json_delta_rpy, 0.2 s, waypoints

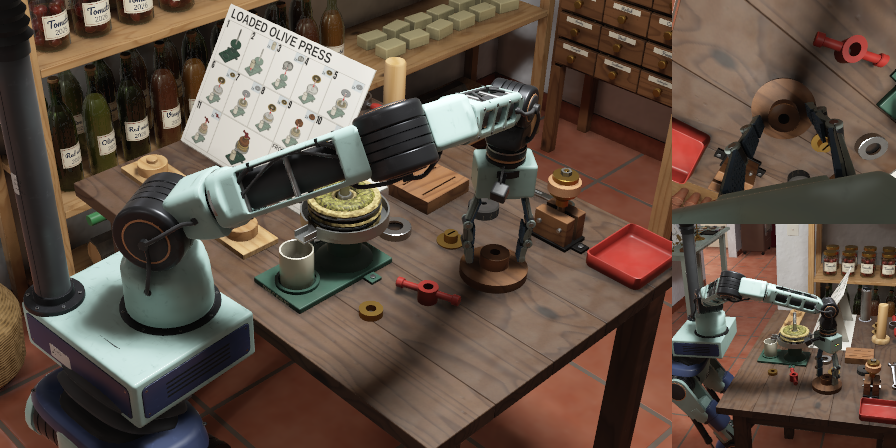R 547 -221 51, 1 1 -100, -71 71 0, 75. Base. Camera -675 -991 1059, 61 57 -56, 68 -73 0

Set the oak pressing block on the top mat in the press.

{"arm": {"position": {"x": -0.2, "y": 0.2, "z": -4.7}, "rotation": {"roll": -0.1, "pitch": 0.0, "yaw": -0.1}}, "base": {"forward": -0.6, "left": -0.1, "turn_left": 0.0}}
